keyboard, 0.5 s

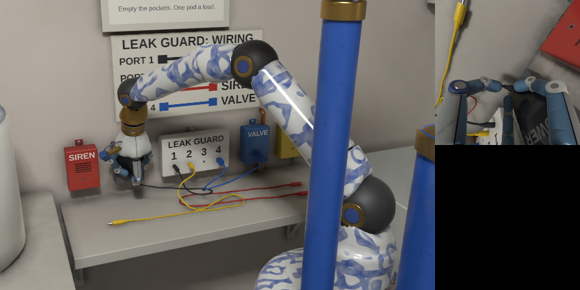R -216 538 1202, -9 96 27, -34 -29 90, 24, tips 0 -19 133, 17 11 134, -17 12 135. Camera 613, 0 35 94, 100 -1 0

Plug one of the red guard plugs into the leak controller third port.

> d105 r13 w17 i2 e20 x5 thumb 0 5 -2 index -1 -1 -1 middle 0 -1 -1
